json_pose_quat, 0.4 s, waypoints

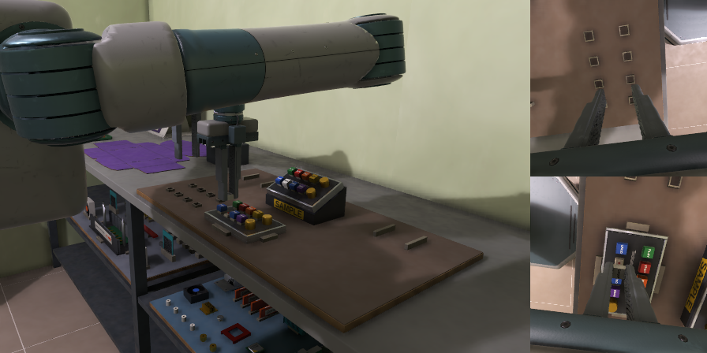R 461 32 88, 0 0 -100, 100 0 0, 18. L 484 265 132, 0 0 -100, -100 0 0, 40. Base. Camera -46 -742 397, 60 75 -28, 79 -61 3
{"right": {"position": [0.461, 0.032, 0.088], "rotation": [0.001, 0.706, 0.708, -0.001], "gripper": 0.018}, "left": {"position": [0.484, 0.265, 0.132], "rotation": [0.001, -0.707, 0.707, 0.000], "gripper": 0.040}, "base": [0.000, 0.000, 0.000]}

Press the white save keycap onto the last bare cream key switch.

{"right": {"position": [0.462, 0.032, 0.059], "rotation": [0.001, 0.705, 0.710, 0.000], "gripper": 0.009}}
